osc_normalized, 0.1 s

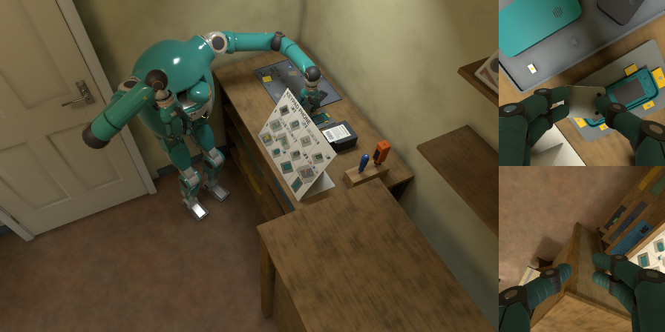R 391 -256 1236, 26 2 -97, -23 97 -4, 22, tips 0 -20 145, 12 19 146, -12 19 147. L 465 429 887, -2 -1 -100, 82 58 -2, 28, tips 0 24 146, 12 -22 147, -12 -22 147. Base. Camera 1195 -707 2275, -42 40 -82, 73 69 -3

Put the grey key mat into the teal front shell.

[0.000, 0.000, 0.000, 0.000, 0.000, 0.000, 0.65, 0.000, 0.000, 0.000, 0.000, 0.000, 0.000, 0.000, 0.000, 0.000, 0.052, -0.013, -0.014, 0.002, -0.005, 0.248, 0.78, 0.000, 0.000, 0.000, 0.000, 0.000, 0.000, 0.000, 0.000, 0.000, 0.000, 0.000, 0.000]
